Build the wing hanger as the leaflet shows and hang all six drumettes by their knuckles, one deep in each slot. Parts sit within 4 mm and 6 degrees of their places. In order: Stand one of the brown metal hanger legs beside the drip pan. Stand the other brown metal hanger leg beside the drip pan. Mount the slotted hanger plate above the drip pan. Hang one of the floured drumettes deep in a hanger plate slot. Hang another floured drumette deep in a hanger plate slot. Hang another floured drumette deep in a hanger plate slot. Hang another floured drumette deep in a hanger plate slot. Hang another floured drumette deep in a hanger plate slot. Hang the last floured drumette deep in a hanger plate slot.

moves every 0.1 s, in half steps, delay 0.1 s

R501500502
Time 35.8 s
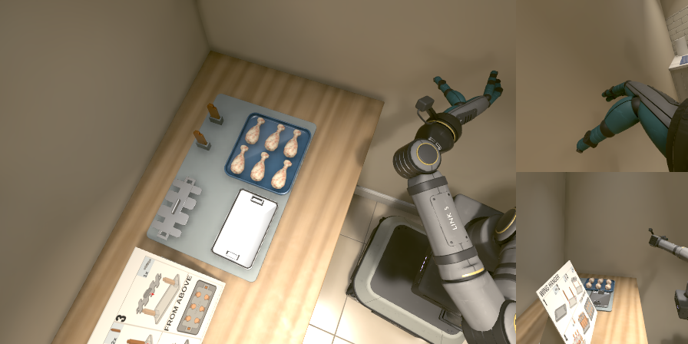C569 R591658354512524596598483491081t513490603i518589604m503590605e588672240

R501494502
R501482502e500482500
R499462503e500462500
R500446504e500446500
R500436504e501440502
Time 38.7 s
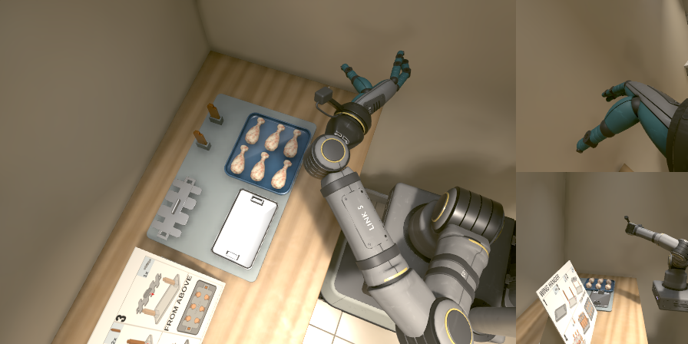C569 R541641354499524597598483506081t513490603i518589604m503590605e555655240

R498490507490486512500
R493486509485480516500
R492482512481474522500
R490478519478466526500
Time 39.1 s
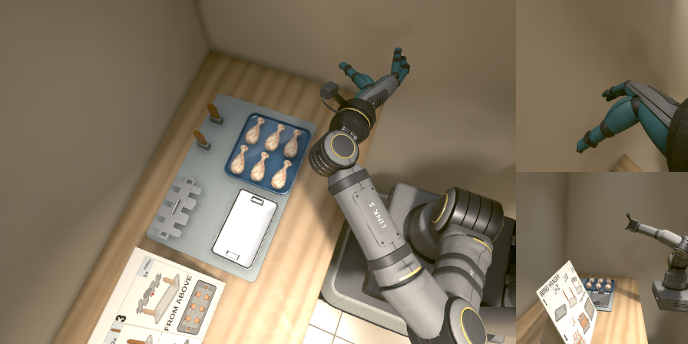C569 R540640354489529595599491514081t513490603i518589604m503590605e558651240

R490476525475460531500
R489478534472456534500
R489484543469454536500
R488492554468452538500
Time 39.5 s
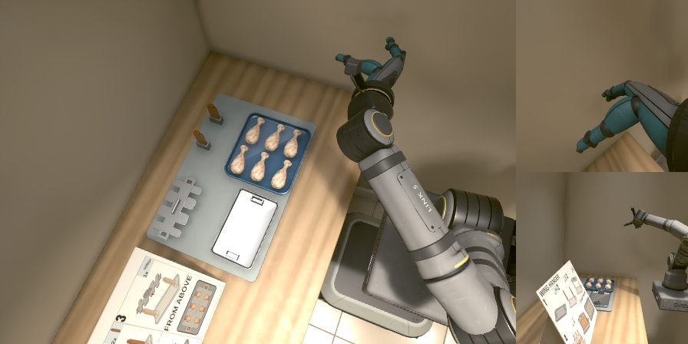C569 R538636357466537587594508533081t513490603i518589604m503590605e569640243

R489502566466450539500
R482516576466450541500e587422593
R470536578464454541500e583430610
R450556571464460541500e569440619
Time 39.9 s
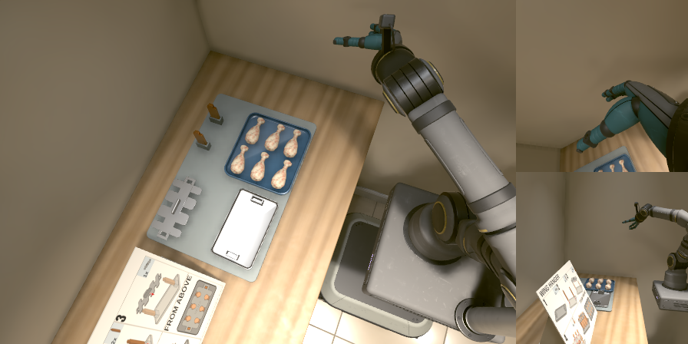C569 R535637367432540562574540555081t513490603i518589604m503590605e583627254

R431576561463464538500e550454624
R416594549463470531500e527464627
R406614540462474523500e502474628
R400634530463478514500e476484623
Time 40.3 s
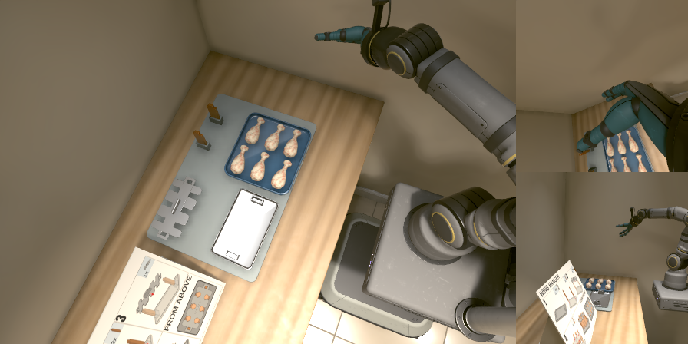C569 R523649376414535538551565556081t513490603i518589604m503590605e593618274

R396648520467480504500e449494614
R398658509473484496500
R402662497480486488500e409512580
R411660487489486483500e396522557
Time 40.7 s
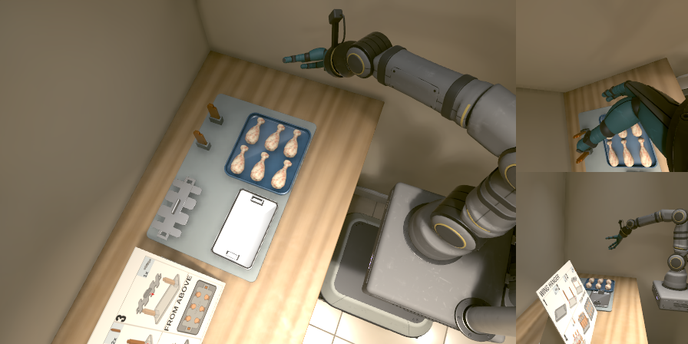C569 R506673379410538522544576548081t513490603i518589604m503590605e586616293

R419652480498486477500e384530532
R429636478509486473500e381536507
R438614477517486472500e383542485
R442590477526484473500e389546463
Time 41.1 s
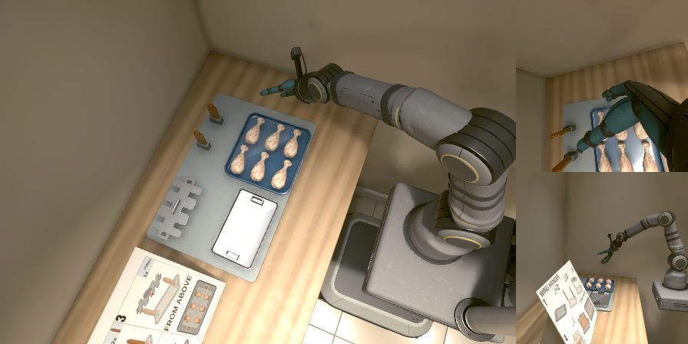C569 R493698376414550514549570551081t513490603i518589604m503590605e568620301

R445566478533484474500e399550444
R449542483540482476500e409552430
R451520491547480478500e419558422
R455498500550480481500e430560418
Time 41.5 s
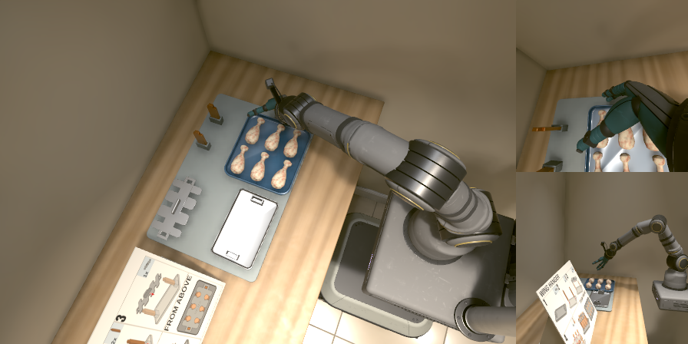C569 R485710373421559516553552567081t513490603i518589604m503590605e551628294

R456480504553480482500e441562420
R457464506552480484500e454560424
R460456501549482488500
R462452495543482490500
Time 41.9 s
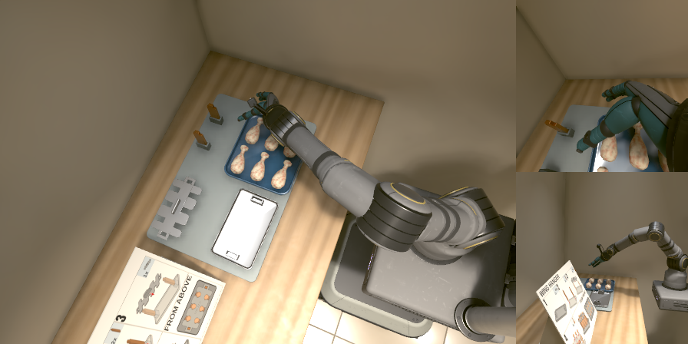C569 R479708373425561524549527583081t513490603i518589604m503590605e541638281

R465454492536486493500
R469460491528488496500
R476470492521490498500
R485482495515494499500
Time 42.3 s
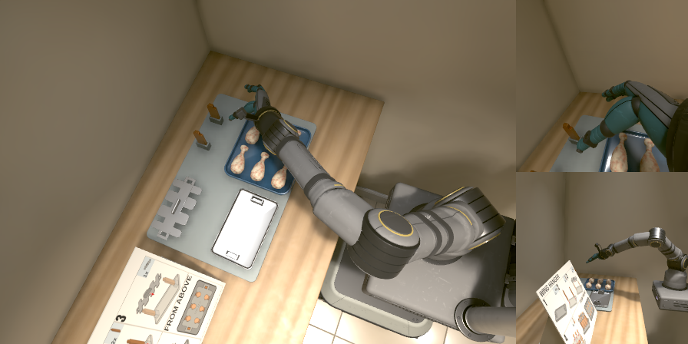C569 R472699372425559531541504591081t513490603i518589604m503590605e537645272

hold
hold
hold
hold
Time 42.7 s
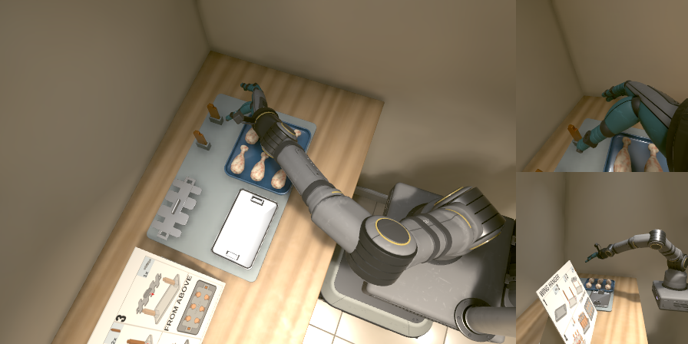C569 R471698371425557532539500592081t513490603i518589604m503590605e537647270

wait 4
R499504503t500504501i500497501m500496500
R497510503t500509501i500491501m500491500
R493516505t500511501i500489501m500488500
R493518505t500513500i500488500m500488500
R493518505t500511500i500490500m500488500
